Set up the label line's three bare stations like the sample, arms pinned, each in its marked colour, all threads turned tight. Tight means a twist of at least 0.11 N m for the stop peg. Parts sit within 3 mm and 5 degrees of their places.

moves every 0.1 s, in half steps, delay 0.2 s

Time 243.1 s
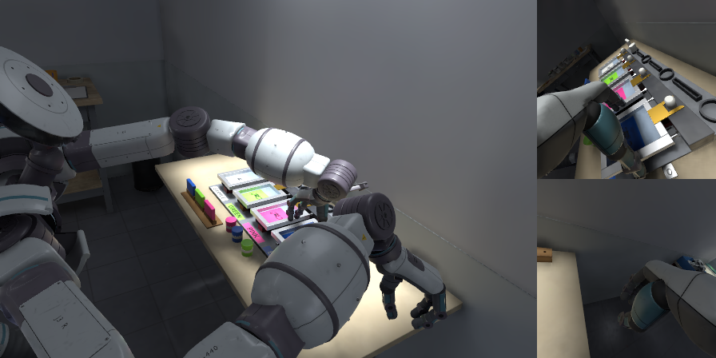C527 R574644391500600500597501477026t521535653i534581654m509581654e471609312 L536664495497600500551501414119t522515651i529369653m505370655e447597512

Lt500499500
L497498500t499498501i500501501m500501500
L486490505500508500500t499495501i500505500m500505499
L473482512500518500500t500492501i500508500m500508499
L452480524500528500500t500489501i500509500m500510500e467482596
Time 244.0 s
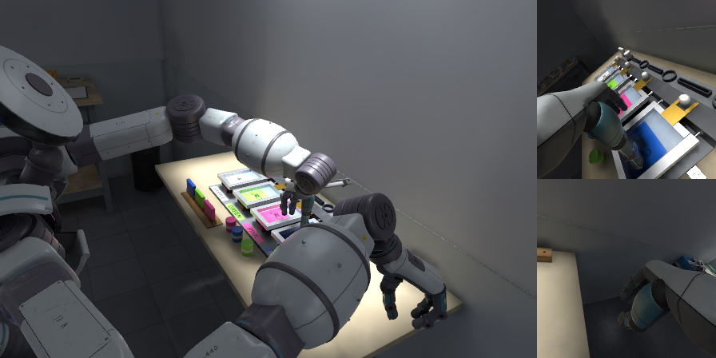C527 R574644391499600500597501477026t521535653i534581654m509581654e471608311 L525661499497600500531501405094t521499656i530386655m506383655e441593529

L420492532499540502500t500495499i500511500m500510500e435460589
L422496533499540502500t500492500i500511500m500510500
L422494536497540500500t500490500i500511500m500511500
L422496536497540500500t500489500i500511500m500511500
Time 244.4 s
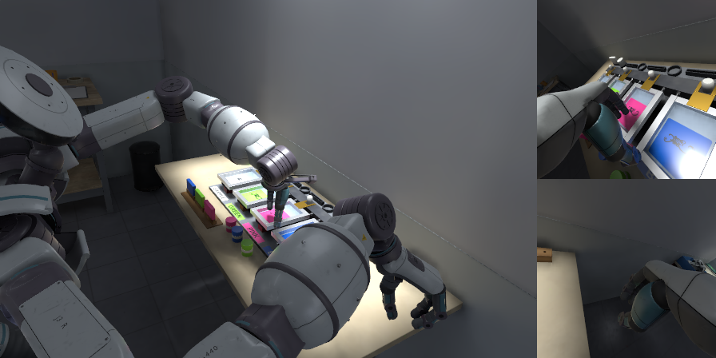C527 R574644391499600500597501477026t521535653i534581654m509581654e471608311 L509659506498600501503501400075t521494653i530400655m506397654e429584549

L422496536498540499500t500489500i500511500m500511500
L422498533500538500500t500489500i500505500m500511500e417482575
L422498533499538502500t500489500i500505500m500505500e414488573
L422498533499540502500t500489500i500504500m500505500e408492571
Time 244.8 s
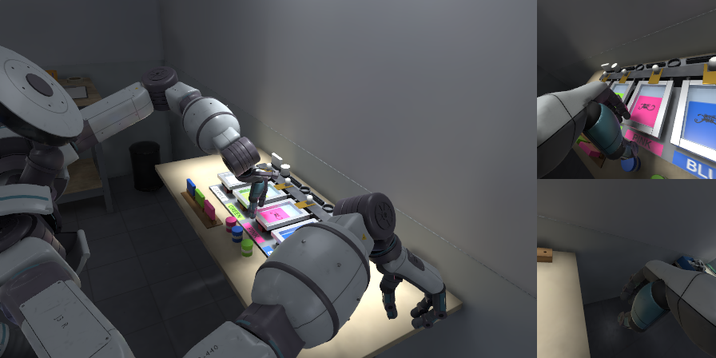C527 R574644391499600500597501477026t521535653i534581654m509581654e471608312 L493659513499600501475500403047t521481653i530414655m506412655e413581566

L422500536497540500500t500494500i500501500m500501500e400498572
L422500536498540499500t500494499i500506499m500505499
L423498535498540499500t500499500i500501500m500501500
L422502533499540502500t500497500
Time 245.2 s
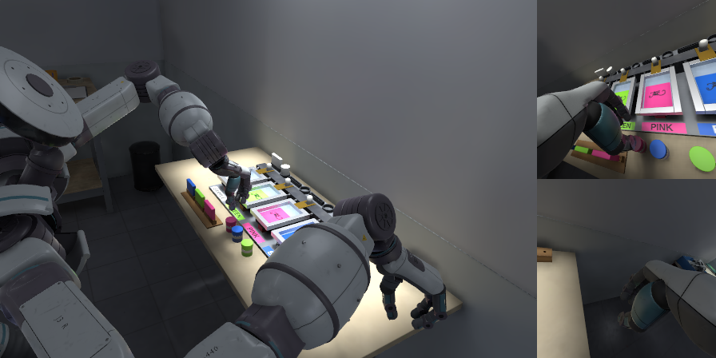C527 R574644391499600500597501477026t521535653i534581654m509581654e471609311 L477658520499600501449500414032t522470653i530417655m506417655e395579581

L423504535499538502500t500492498i500504499m500502499e378518561
L423508535498538499500t500499500i500499500m500499500e374524553
L427512533498536499500t500500501m500499500e376530547
L443514525498530499500t500502501
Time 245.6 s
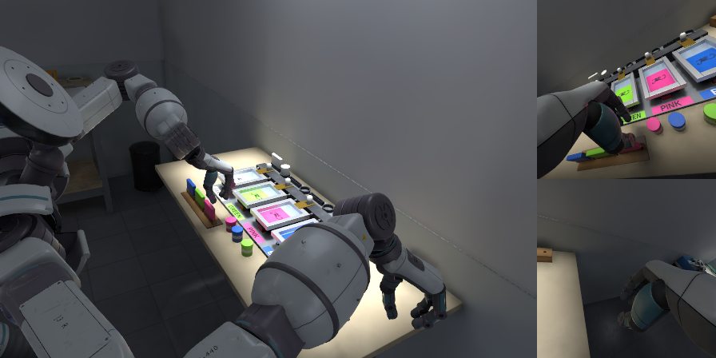C527 R574644391499600500597501477026t521535653i534581654m509581654e471609311 L462659526499600501427500432023t522464652i530421654m506420654e372582593

L462518517497522500500
L484514508499512502500
hold
hold
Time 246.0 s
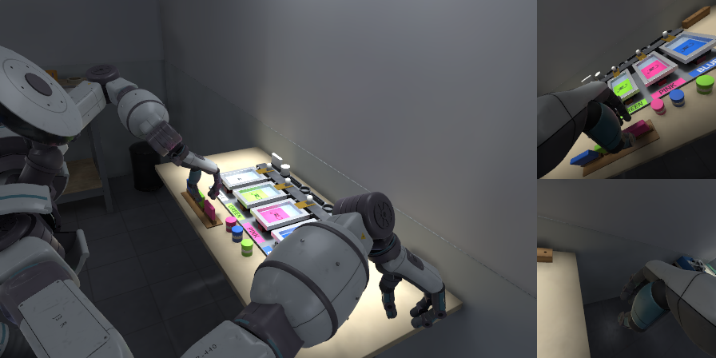C527 R573644391500600500597500477026t521535653i534581654m509581654e471608311 L451662531500600500415500447026t521465653i530418654m506418654e352588601

hold
hold
hold
L500500500
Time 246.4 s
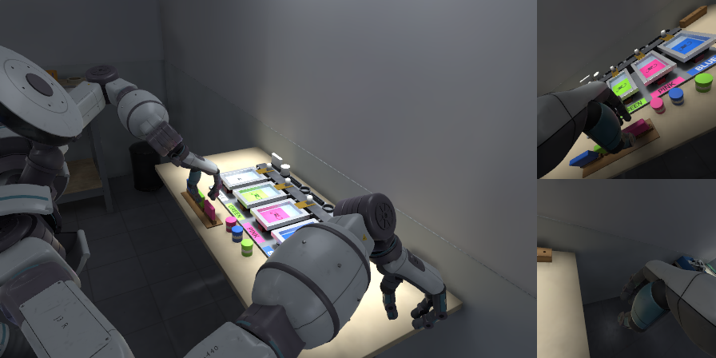C527 R574644391499600500597501477026t521535653i534581654m509581654e471608311 L451662531500600500415500448026t522465653i530418654m506418654e351588601

L506508499
L516520502500502500500
L518532503
L513534503
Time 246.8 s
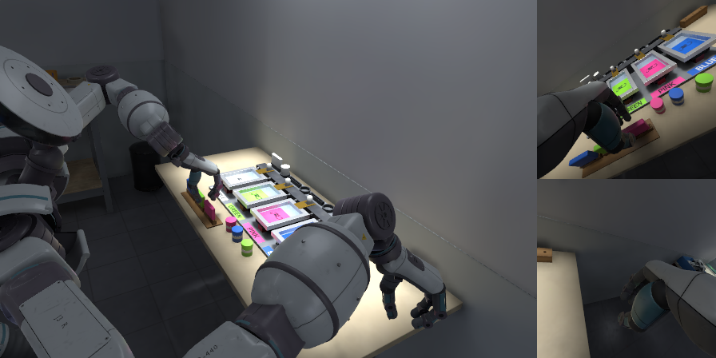C527 R574644391500600500597500477026t521535653i534581654m509581654e471608312 L452663531500600500415500448027t521465653i530418654m506418654e351589601

L506534499e508510503
L501534498
L500526500
hold
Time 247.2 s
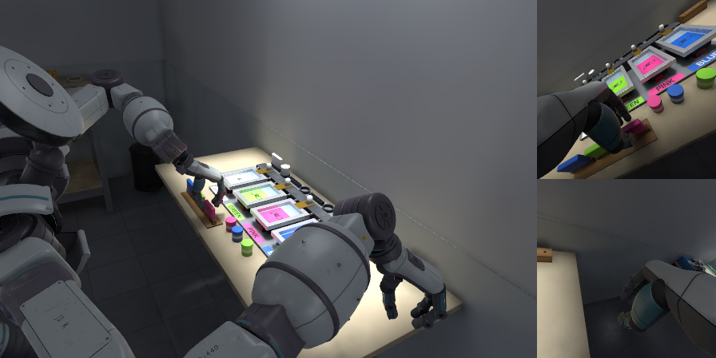C527 R574644391499600500597501477026t521535653i534581654m509581654e471608312 L454670532500600500414500448027t522465653i530418654m506418654e354592601

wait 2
Lt500498500i500501500m500501500
Lt500495500i500504500m500504500
hold
Lt500496500i500505500m500504500
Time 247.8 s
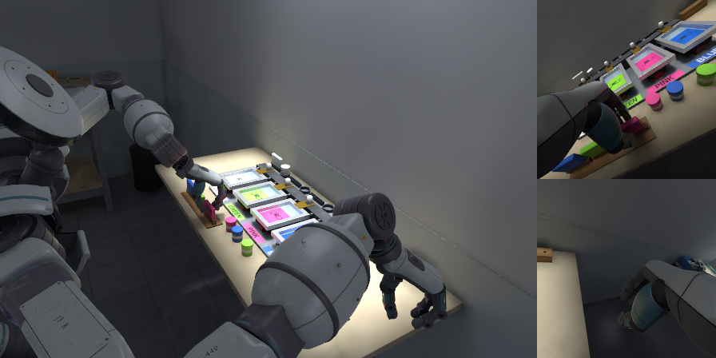C527 R574644391500600500597500477026t521535653i534581654m509581654e471609312 L454672532500600500414500448026t522465653i530418654m506418654e355593602

Lt500496500i500505500m500504500
Lt500496500i500505500m500504500
Lt500496500i500505500m500505500
Lt500501500i500501500m500505500
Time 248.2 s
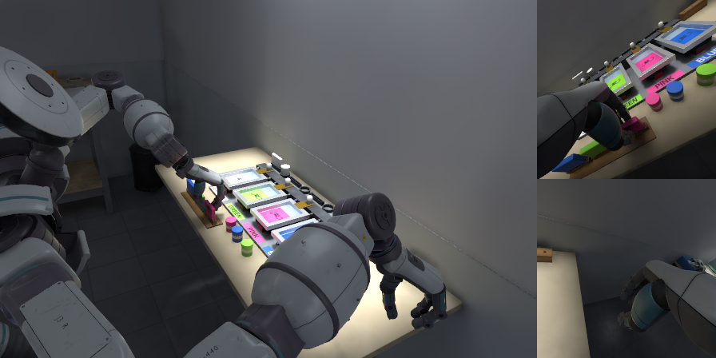C527 R574644391500600500597501477026t521535653i534581654m509581654e471609312 L454672532500600500414500448015t522460653i530424655m506424654e355593602

Lt500497499i500502499m500500499
Lt501489497i500506498m500501499
Lt501482494i500510496m500503498
Lt501483494i499511496m501505498
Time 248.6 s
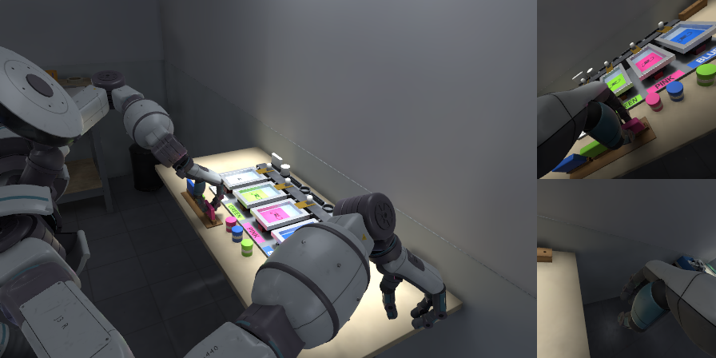C527 R574644391500600500597501477026t521535653i534581654m509581654e471609312 L454672532500600500414500448012t522459653i530427655m506427654e355593601

L500498500t501484495i499512496m501506498
L498484499
L500468500
L504454501
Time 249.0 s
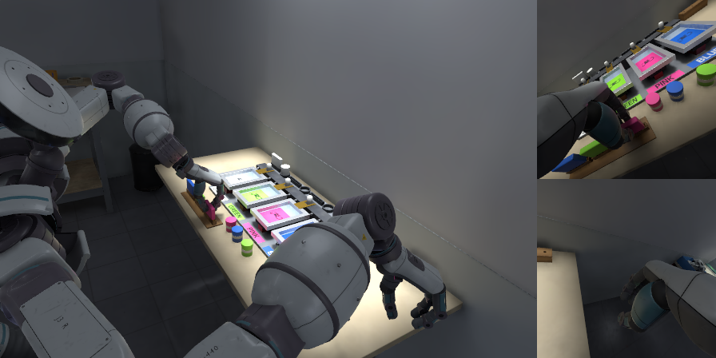C527 R574644391500600500597501477026t521535653i534581654m509581654e471609312 L454672532500600500414500448009t522456653i529427654m506426654e355593602

L512450501e495472496
L540446508e512466491
L567446514e531466486
L591454519e549474482
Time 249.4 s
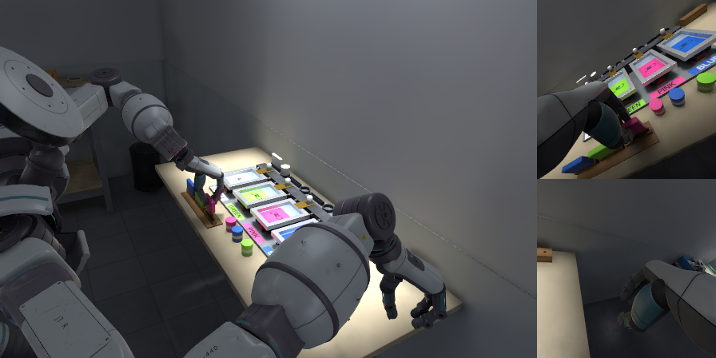C527 R574644391500600500597500477026t521535653i534581654m509581654e471609312 L455664532500600500414500448009t521456653i529428654m506427654e353590601

L603460520500502500500e556478480
L607466521e561488479
L607470521e563490477
L607474521e564492476
